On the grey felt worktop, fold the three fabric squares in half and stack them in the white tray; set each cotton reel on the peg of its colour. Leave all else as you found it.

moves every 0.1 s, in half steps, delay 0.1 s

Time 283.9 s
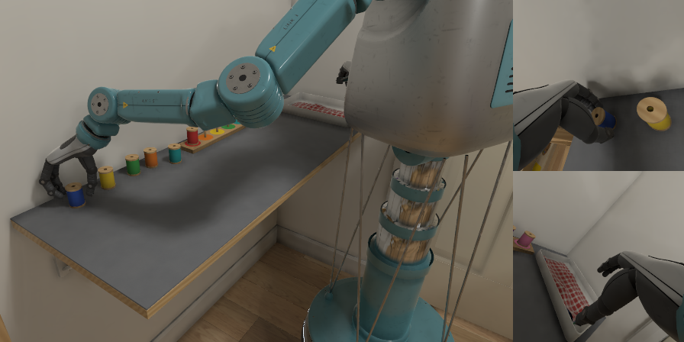C528 R576579546497586551495449586090t516495625i521599625m504600625e650567510 L409604424497600500599503510042t515482625i521425625m504425625e502543403

L500500500t500497500i500503500m500503500
Lt500495500i500505500m500505500
Lt500495500
Lt500495500i500505500m500505500
Lt500495500i500505500m500505500
Lt500495500i500505500m500505500
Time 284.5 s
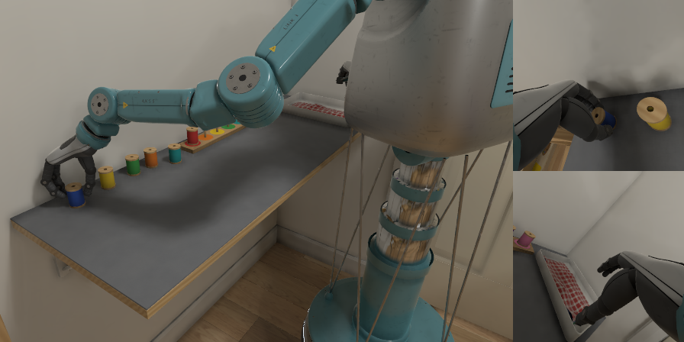C528 R576579546497586551495449586090t516495625i521599625m504600625e650567510 L409604424497600500599503510031t515477625i521431625m504431625e502543403

Lt500498500i501500500m500505500
Lt500497500i500501500m500501500
Lt500493498i500504499m500501499
Lt500492498
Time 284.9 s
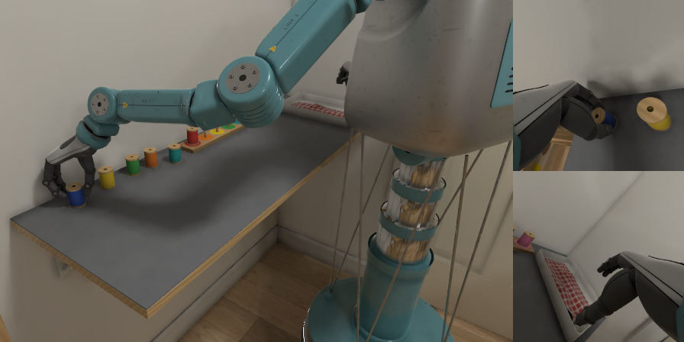C528 R576579546497586551495449586090t516495625i521599625m504600625e650567510 L409604424497600500599503510028t515476625i521432626m504433626e502543403

Lt500494498
Lt500493499i500505499m500504499
hold
hold
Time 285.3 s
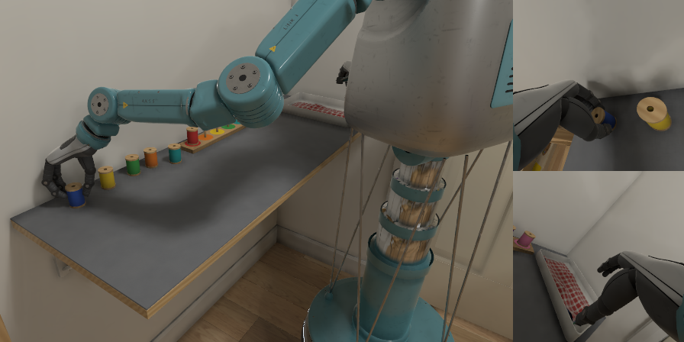C528 R576579546497586551495449586090t516495625i521599625m504600625e650567510 L409604424497600500599503510027t515475625i521433625m504433625e502543403

L500490500
L500478500t501492498
L500464500
L503452502
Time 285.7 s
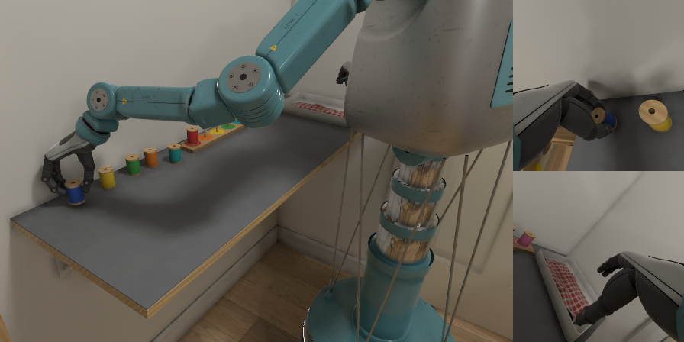C528 R576579546497586551495449586090t516495625i521599625m504600625e650567510 L409601424497600500599503510027t515475625i521433625m504433625e502542402

L511440512
L523434523i499505499
L537442540501502498500t501491498
L550458555501508498500i500506499
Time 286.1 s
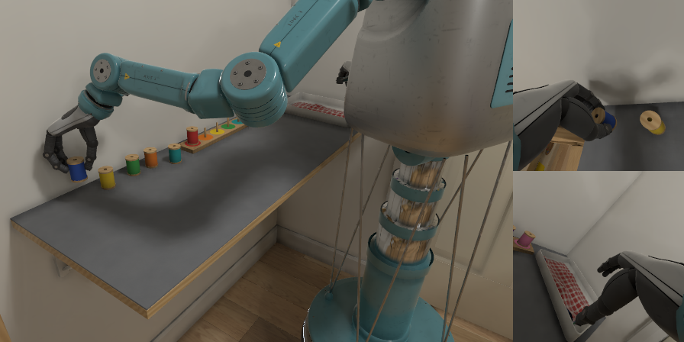C528 R576579546497586551495449586090t516495625i521599625m504600625e650567510 L413588427497600500599503510027t515475624i521433626m504433625e504540398

L559472564498516499500
L562482570498522499500t500491498
L561488571500524500500e513504490
L560492573501526498500
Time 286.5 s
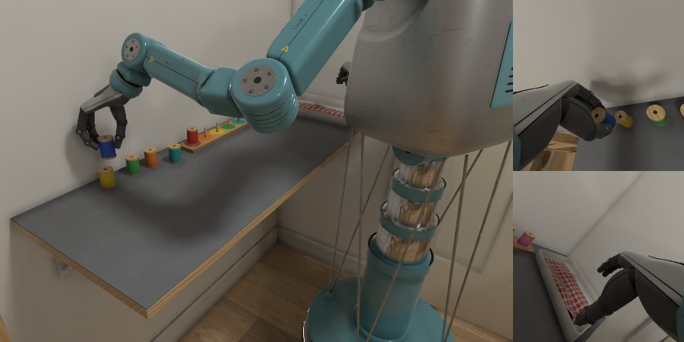C528 R576579546497586551495449586090t516495625i521599625m504600625e650567510 L425582442497600500600503497026t515475624i522434626m504433625e508542396

L560496573501528498500
L558496574501528498500
L558498574501528498500
L556498575500530500500
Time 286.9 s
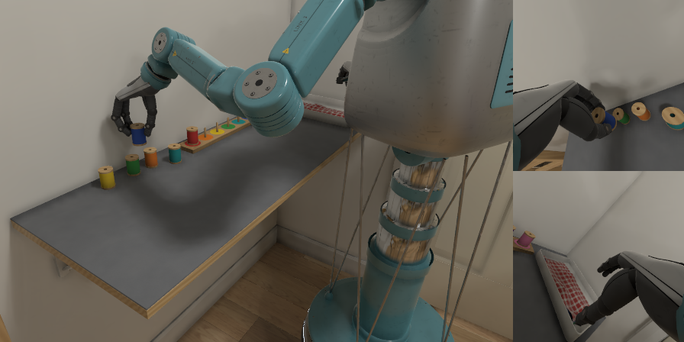C528 R576579546497586551495449586090t516495625i521599625m504600625e650567510 L440581460497600501597503474026t515475624i522434626m504433625e509543396

L556498575500530500500
L556498575501528498500e486500514
L554500576503526500500e484500518
L554502576503526500500e483504525
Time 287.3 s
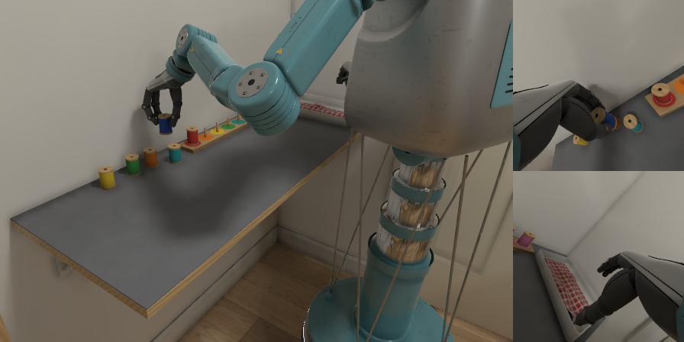C528 R576579546497586551495449586090t516495625i521599625m504600625e650567510 L452581476497600501589503454026t515475624i522434626m504433625e507544399

L553500578501528498500e482508532
L553500578500528500500e482510539
L551502577500526500500e484510543
L550502578501526498500e485512547
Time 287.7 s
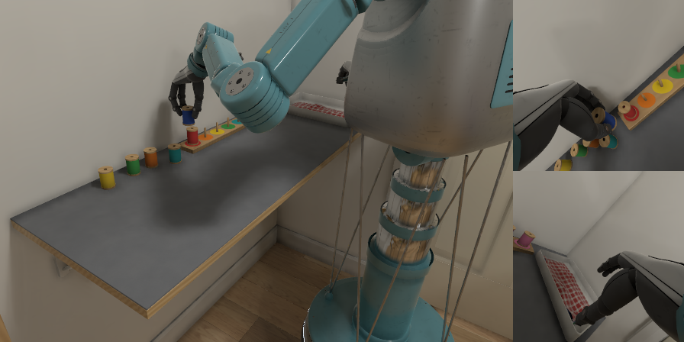C528 R576579546497586551495449586090t516495625i521599625m504600625e650567510 L464581493497600501578503437026t515475624i522434626m504433625e503546407

L549502580501526498500e486516553
L551504581502526501500e491518557
L549504580502524501500
L549502580501524498500
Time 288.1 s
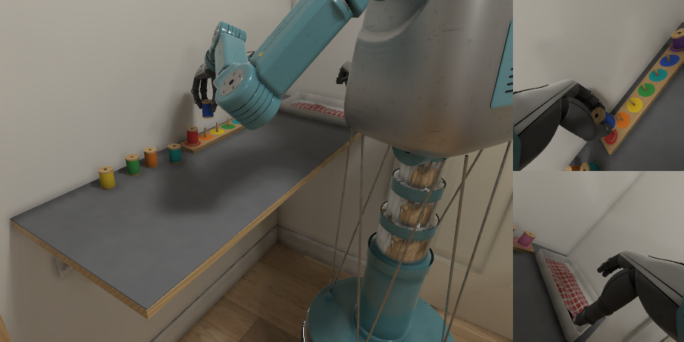C528 R576579546497586551495449586090t516495625i521599625m504600625e650567510 L473582509497600502566503425026t515474624i522434626m504433625e501548416

L549504580501524498500
L546506580500524500500t502491498i499506498
L545506582500522500500
L545504582501520498500
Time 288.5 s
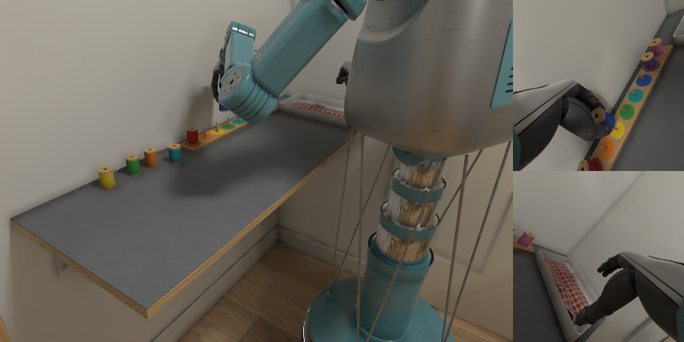C528 R576579546497586551495449586090t516495625i521599625m504600625e650567510 L483583526498600502552503414026t515475624i521434626m504433625e501552431

L545506582503520500500
L542508582503520500500
L539510577500516500500
L535510569500510500500
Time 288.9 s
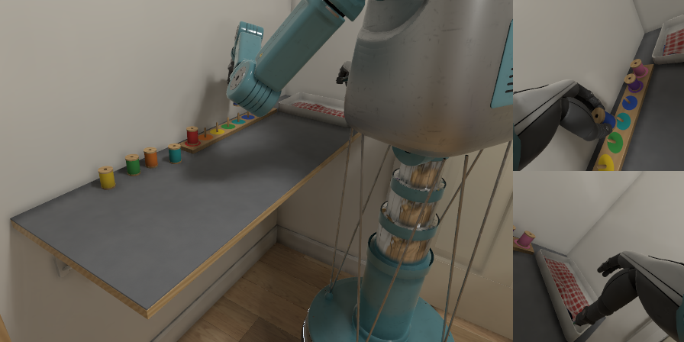C528 R576579546497586551495449586090t516495625i521599625m504600625e650567510 L493585544499600503539503408026t516475624i521434625m504433625e504553447

L528510558
L521512550
L516516538
L512518527
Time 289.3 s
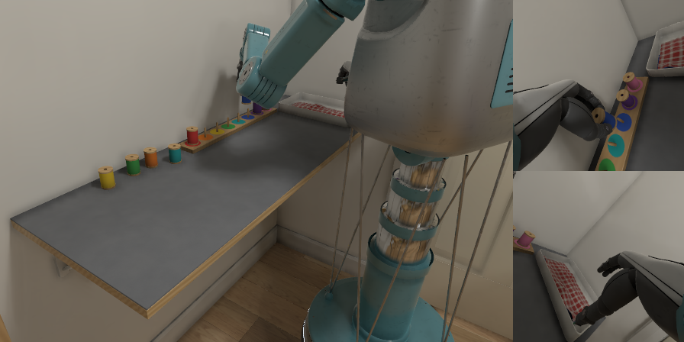C528 R576579546497586551495449586090t516495625i521599625m504600625e650567510 L499587556499600503536503407026t516475624i521434625m504433625e508553460

L506518515t500491498
L501514506
L500508500
hold
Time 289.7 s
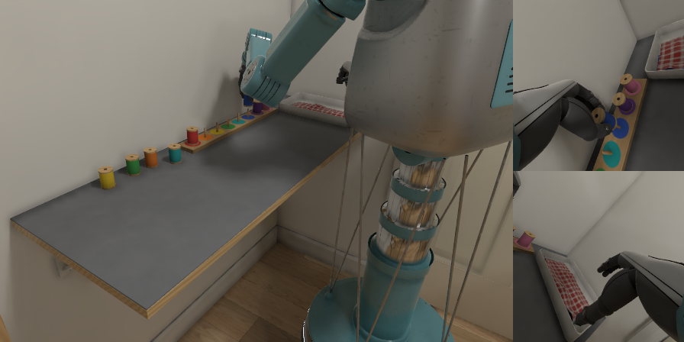C528 R576579546497586551495449586090t516495625i521599625m504600625e650567510 L500591559499600503536503407026t516475624i521434625m504433625e510553463

hold
hold
L500502500
L500504500500502503500
L500504500
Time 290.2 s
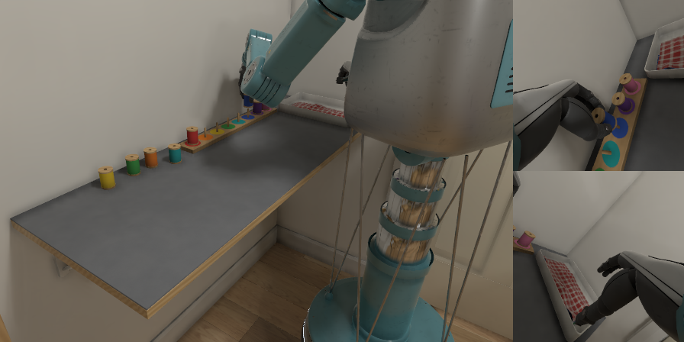C528 R576579546497586551495449586090t516495625i521599625m504600625e650567510 L500591559499600503536503407026t516475624i521434625m504433625e510553463

L500506500500500500500
L500512500
L500516500
L500516500
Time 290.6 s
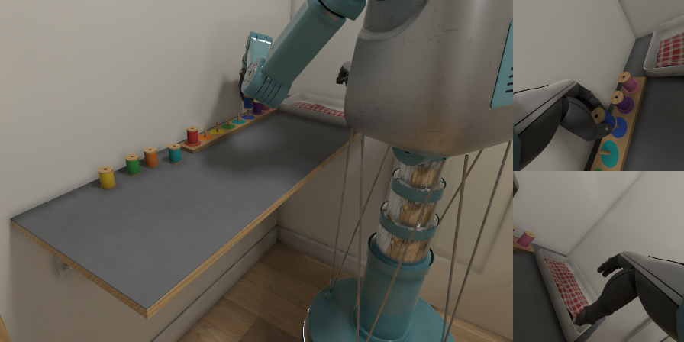C528 R576579546497586551495449586090t516495625i521599625m504600625e650567510 L500593559498600503535504407026t516475624i521434625m504433625e511554463

L500516500
L500518500
L501520498
L500520500
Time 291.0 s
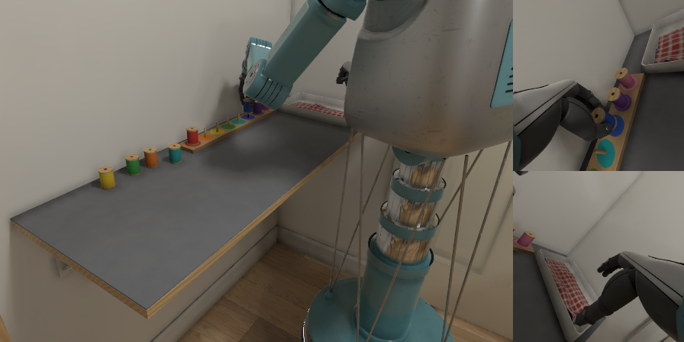C528 R576579546497586551495449586090t516495625i521599625m504600625e650567510 L500598559498600503535504407026t516475624i521434625m504433625e512555462

L500518500
L500514500
L500510500
hold
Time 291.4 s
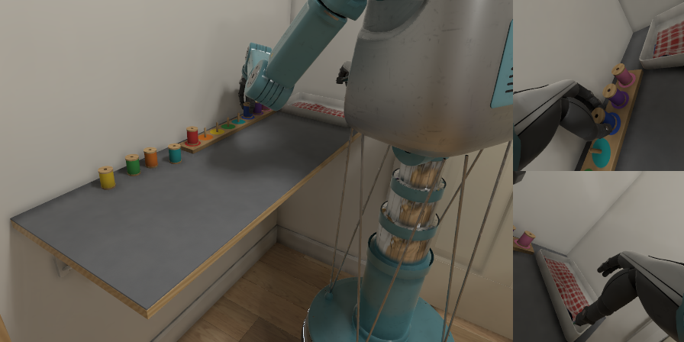C528 R576579546497586551495449586090t516495625i521599625m504600625e650567510 L500601559498600503535504407026t516475624i521434625m504433625e512555462

Lt499491499m501504499
hold
L500500500
Lt500493498i500504499m500503499
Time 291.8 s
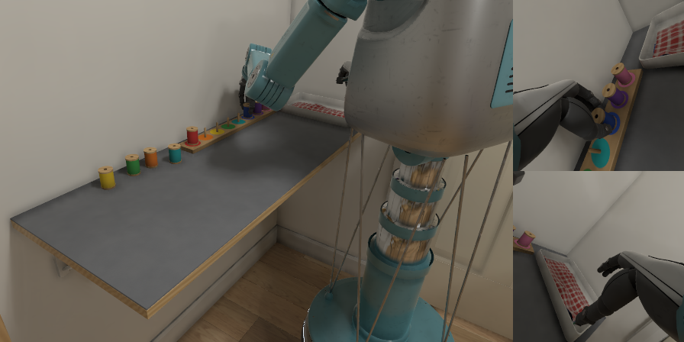C528 R576579546497586551495449586090t516495625i521599625m504600625e650567510 L500601559498600503535504407026t515475625i521434625m504433625e513555462

Lt500498500i500501500m500501500
Lt500501500i500499500m500499500
Lt500501500i500498500
Lt500502500i500498500m500498500
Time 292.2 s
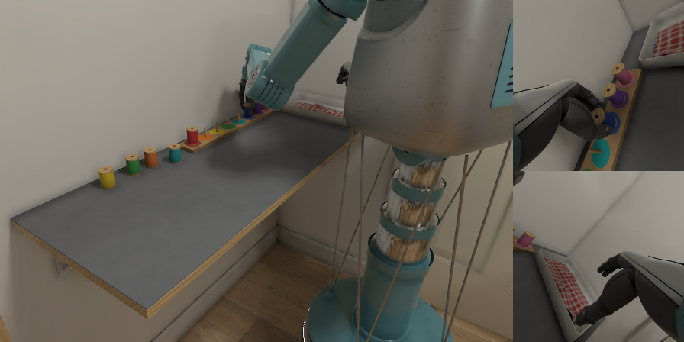C528 R576579546497586551495449586090t516495625i521599625m504600625e650567510 L500601559498600503535504407029t514476625i521433625m504432626e513555462

Lt500502500i500497500m500497500
Lt501505500i500495500m500494500
Lt501505500i500494500m500493500
Lt501504499i500495500
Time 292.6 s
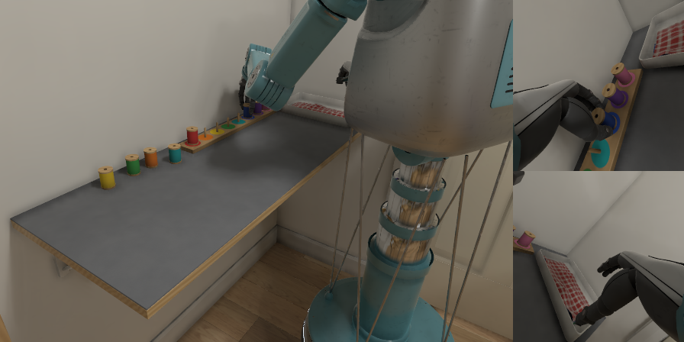C528 R576579546497586551495449586090t516495625i521599625m504600625e650567510 L500601559498600503535504407036t515479625i521429625m504428626e513555462

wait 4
Lt500499500
hold
hold
L500490500
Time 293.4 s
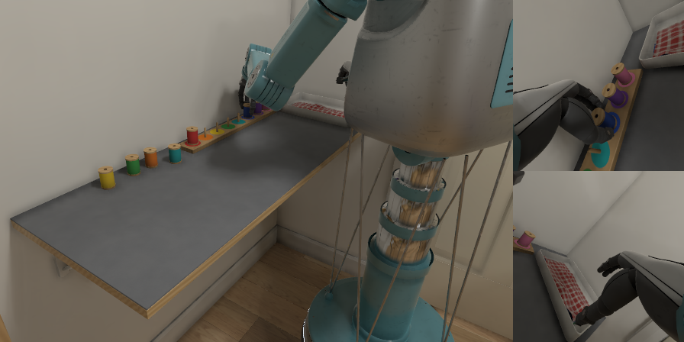C528 R576579546497586551495449586090t516495625i521599625m504600625e650567510 L500601559498600503535504407042t515482624i521425625m504424626e513555462

L501480498
L500466497
L498454493
L487448477
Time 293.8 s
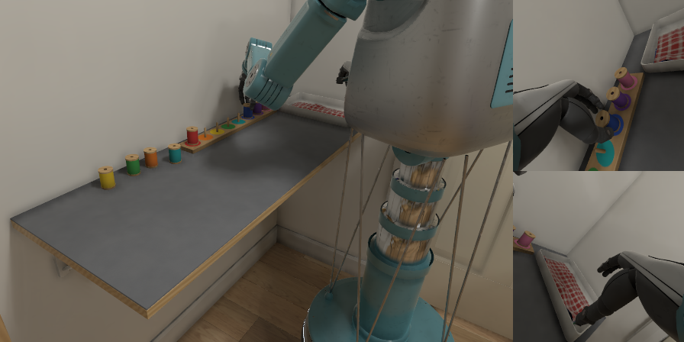C528 R576579546497586551495449586090t516495625i521599625m504600625e650567510 L500594558498600503535504407042t515481624i521425625m504424626e511554462

L478450457500498500500
L470462438500490500500
L462474426500482500500
L457484422501476498500
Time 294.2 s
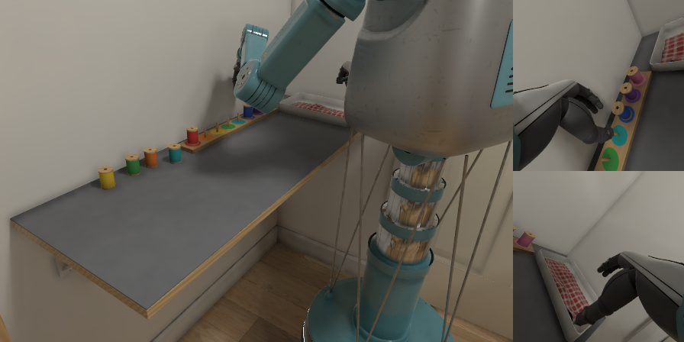C528 R576579546497586551495449586090t516495625i521599625m504600625e650567510 L493585546498600504542504409042t515481624i521425625m504424626e506554451

L455490421501470498500
L454494423498466499500
L456496424498466499500
L454498425501468498500e493496441
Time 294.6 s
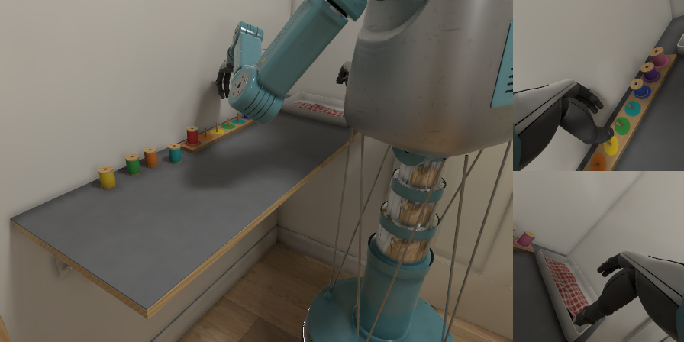C528 R576579546497586551495449586090t516495625i521599625m504600625e650567510 L485583531498600504560504420042t515481624i521425625m504424626e505555440

L453500424501468498500
L453500424500466500500
L452500426500466500500
L450502425500468500500
